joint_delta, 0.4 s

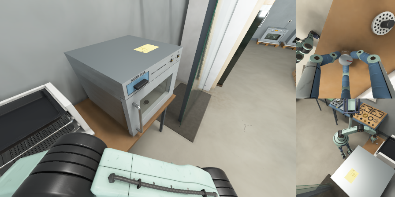R joints -59 48 78 -13 49 47, 278 520 4, 0 0 -100, 94 34 0, 30, tips 0 -23 145, 20 11 145, -20 12 145. Torso joints 158. Base. Head -32 44. Camera 51 167 672, 61 -38 -70, -53 -85 0

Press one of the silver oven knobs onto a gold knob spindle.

R499493501501506499485t500522489i472485483m527483482 B500500500
